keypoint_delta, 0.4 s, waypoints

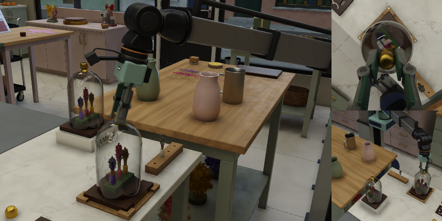R -103 306 779, -24 97 -10, -39 0 92, 25. Base. Camera 490, 1 35 94, 100 -3 0

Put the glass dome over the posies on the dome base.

R500501500510501477490501523
